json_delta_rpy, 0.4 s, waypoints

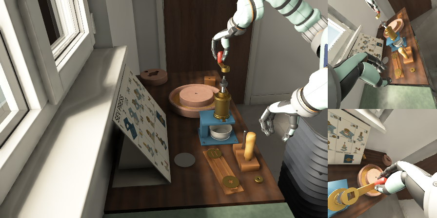R 529 -67 310, 0 1 -100, 60 -80 0, 13, tips 12 25 104, 17 51 105, 3 51 106. L 467 331 252, 0 0 -100, -58 82 0, 25, tips 13 -20 104, 18 -58 105, 3 -58 105. Base. Camera 745 856 661, 0 -86 -52, -100 3 -5

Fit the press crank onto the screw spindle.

{"right": {"position": {"x": 11.3, "y": -0.4, "z": -18.0}, "rotation": {"roll": 2.4, "pitch": -1.9, "yaw": 8.7}, "grip": 0.00, "thumb": {"thumb_x": 2.1, "thumb_y": 19.8, "thumb_z": -6.9}, "index": {"index_x": -0.7, "index_y": -13.1, "index_z": -5.1}, "middle": {"middle_x": 0.3, "middle_y": -5.4, "middle_z": -1.8}}, "left": {"position": {"x": 0.3, "y": -0.8, "z": 0.0}, "thumb": {"thumb_x": 0.3, "thumb_y": -0.5, "thumb_z": -0.2}, "index": {"index_x": 0.8, "index_y": -0.5, "index_z": 0.0}, "middle": {"middle_x": 0.0, "middle_y": 0.2, "middle_z": -0.1}}}
